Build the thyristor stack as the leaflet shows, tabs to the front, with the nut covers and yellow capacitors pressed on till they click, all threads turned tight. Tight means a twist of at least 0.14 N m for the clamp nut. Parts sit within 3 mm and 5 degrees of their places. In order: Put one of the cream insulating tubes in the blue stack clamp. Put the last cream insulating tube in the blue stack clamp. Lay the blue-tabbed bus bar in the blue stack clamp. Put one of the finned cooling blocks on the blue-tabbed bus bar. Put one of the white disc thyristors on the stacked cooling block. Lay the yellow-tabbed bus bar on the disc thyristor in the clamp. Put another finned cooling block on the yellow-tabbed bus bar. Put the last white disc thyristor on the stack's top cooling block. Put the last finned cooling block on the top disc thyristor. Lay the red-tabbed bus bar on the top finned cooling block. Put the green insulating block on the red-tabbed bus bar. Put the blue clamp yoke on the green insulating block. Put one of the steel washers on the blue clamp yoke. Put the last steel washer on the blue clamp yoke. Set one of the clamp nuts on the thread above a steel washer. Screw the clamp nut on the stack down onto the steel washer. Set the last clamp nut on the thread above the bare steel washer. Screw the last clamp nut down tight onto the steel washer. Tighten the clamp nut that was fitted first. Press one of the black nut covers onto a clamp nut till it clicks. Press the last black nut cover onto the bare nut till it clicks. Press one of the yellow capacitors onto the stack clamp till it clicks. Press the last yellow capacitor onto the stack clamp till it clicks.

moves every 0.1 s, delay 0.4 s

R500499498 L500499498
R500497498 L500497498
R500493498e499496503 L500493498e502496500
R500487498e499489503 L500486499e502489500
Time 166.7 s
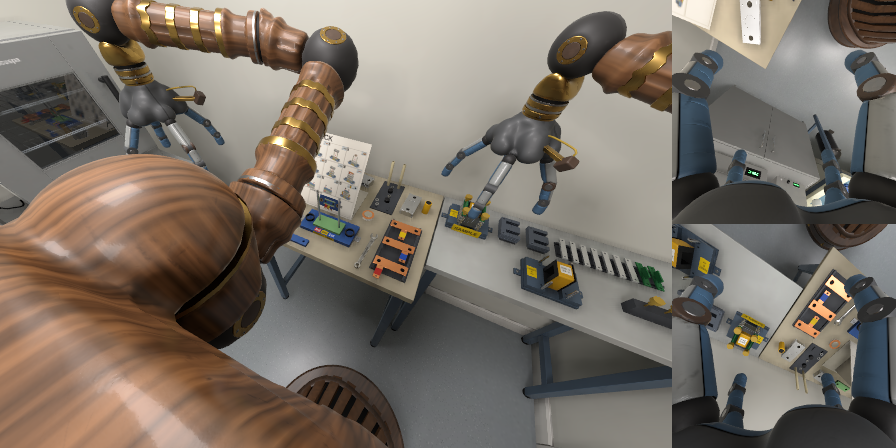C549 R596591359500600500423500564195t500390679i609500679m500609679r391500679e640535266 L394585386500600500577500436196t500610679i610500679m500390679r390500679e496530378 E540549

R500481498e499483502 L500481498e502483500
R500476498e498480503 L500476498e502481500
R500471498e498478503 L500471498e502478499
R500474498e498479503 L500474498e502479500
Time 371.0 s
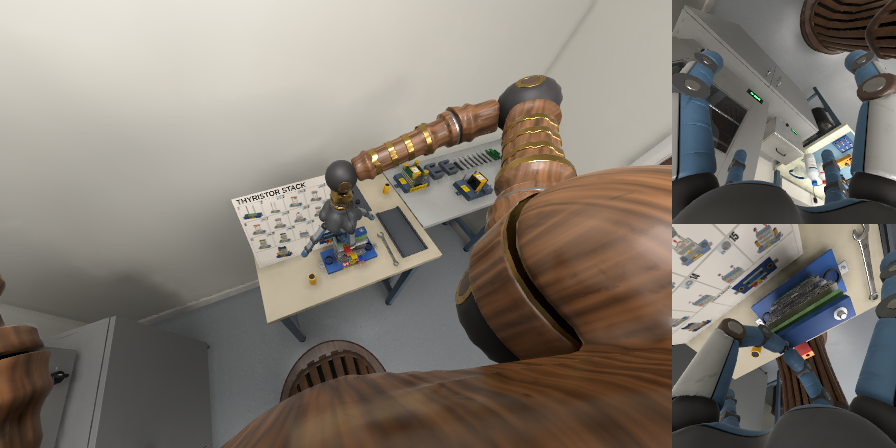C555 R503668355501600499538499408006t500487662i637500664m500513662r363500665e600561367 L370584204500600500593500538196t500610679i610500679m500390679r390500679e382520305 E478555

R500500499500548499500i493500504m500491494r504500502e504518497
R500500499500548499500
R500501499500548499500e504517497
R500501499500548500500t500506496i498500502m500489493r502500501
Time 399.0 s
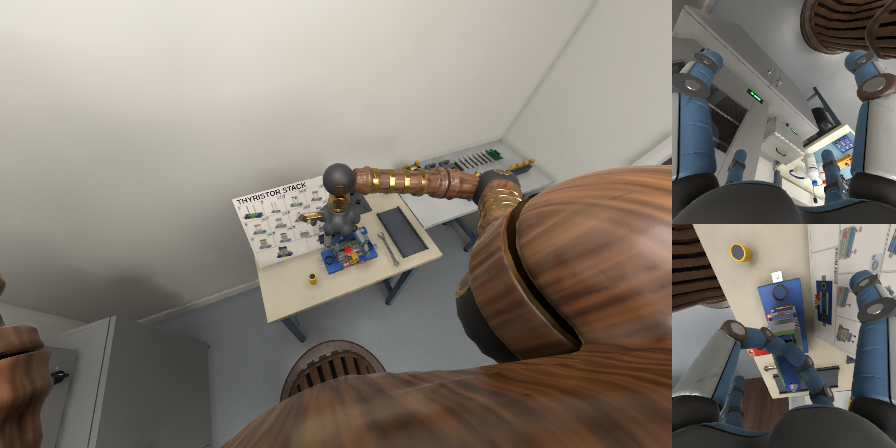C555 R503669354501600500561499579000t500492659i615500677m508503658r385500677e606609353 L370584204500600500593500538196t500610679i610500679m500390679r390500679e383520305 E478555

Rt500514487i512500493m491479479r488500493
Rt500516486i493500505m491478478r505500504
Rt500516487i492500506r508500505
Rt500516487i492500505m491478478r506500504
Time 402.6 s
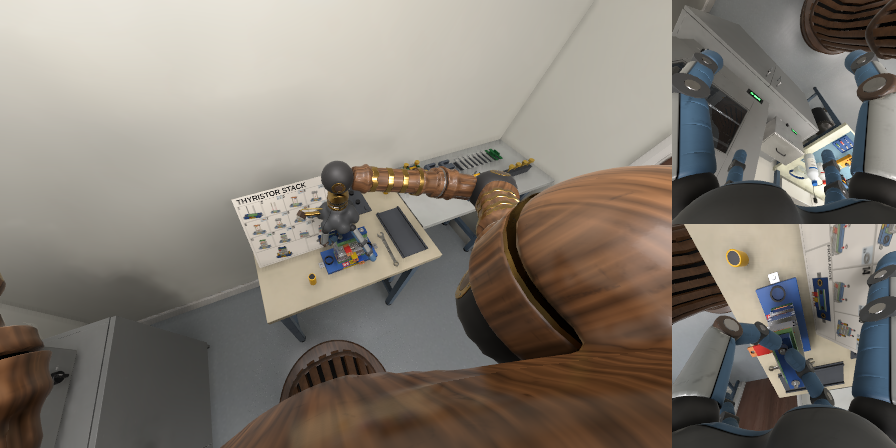C555 R502668355501600500563499577012t500483663i637500665m501514662r354500658e604609354 L370584204500600500593500538196t500610679i610500679m500390679r390500679e382520305 E478555

R504504499499453499500i505500496m495513509e501475510
R502504499498452500500i505500496m496513509e500476509
R502504500498454500500i504500496m497514509e500477508
R502504500499470500500i502500498
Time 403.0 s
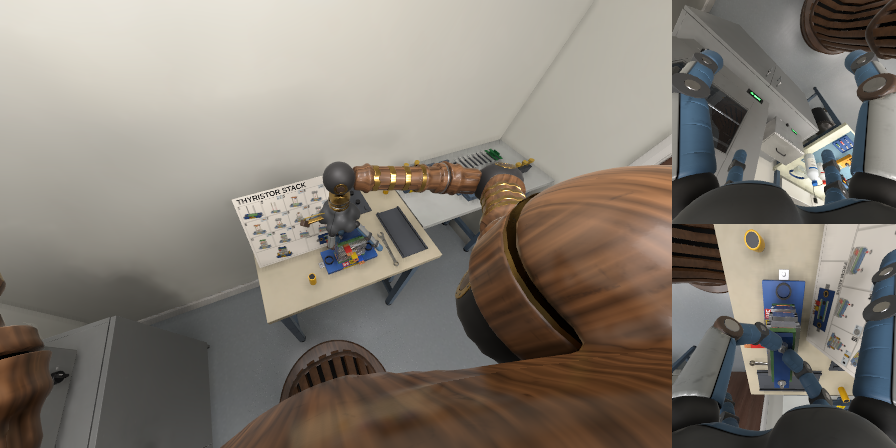C555 R503668355502600501521498598011t500483663i640500663m497514662r354500658e606601357 L370584204500600500593500538196t500610679i610500679m500390679r390500679e382520306 E478555

Ri503500497m502509505
Rm506495496
R501499498500500500500m506492494
Rm504493495
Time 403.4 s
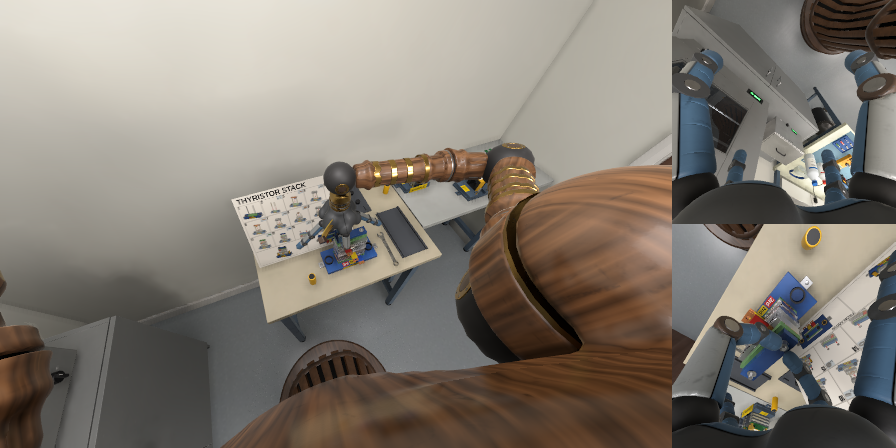C555 R503669355501600501461500592022t500483663i643500660m493525669r354500658e606591360 L370584204500600500593500538196t500610679i610500679m500390679r390500679e382520306 E478555

Rt500502500i503500498m501493497
R504502499500500501500t500505500m501496498
R507504498t500505500
R507504497499500501500t500501499i501500499m500494496
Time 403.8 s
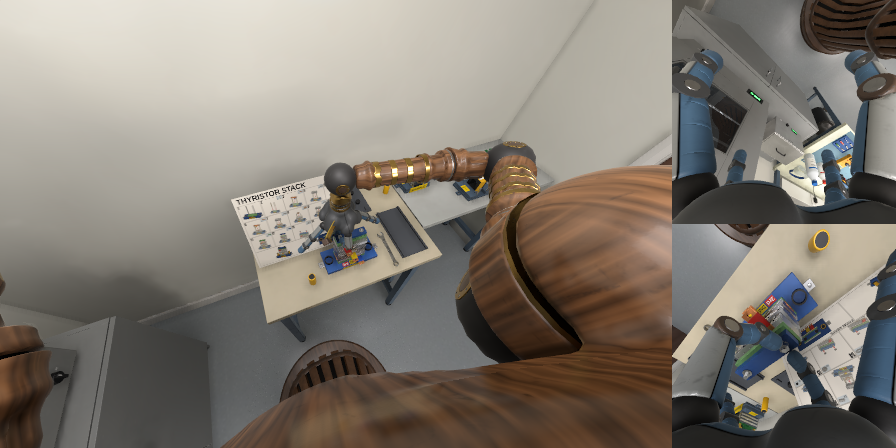C555 R503669355501600501459500591018t500483663i643500660m499520665r354500658e606591360 L370584204500600500593500538196t500610679i610500679m500390679r390500679e382520305 E478555

Rt500507493i496500503m498479485r503500503
Rt500515487i492500506m497467473r506500505
R503503498500501500500t500520482i492500506m496461464r507500506
R503503498500510500500i492500506r508500506
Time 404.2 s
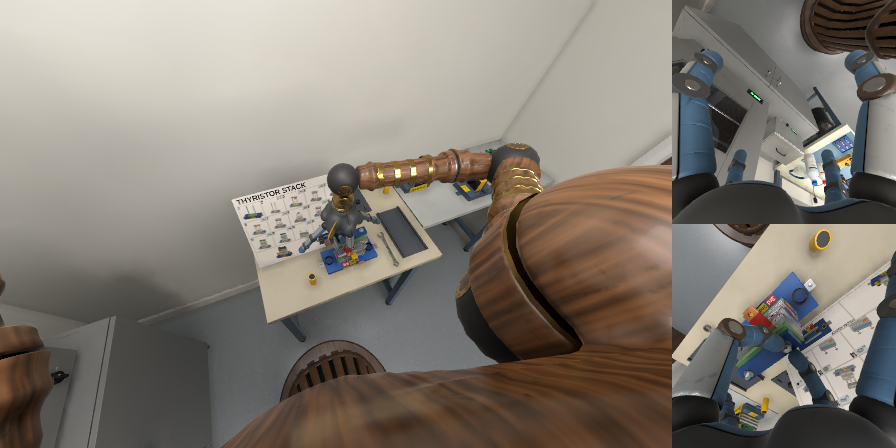C555 R505669355500600500459500591015t500487663i646500658m502522665r354500658e609592358 L370584204500600500593500538196t500610679i610500679m500390679r390500679e382520305 E478555

R503502497500521499500i492500506r508500506
R503502497500527499500i492500505m494463466r508500506
R502503497500527500500i492500505m492463465r508500505
R502503497499518500500i492500505m489462464r508500505e500510496
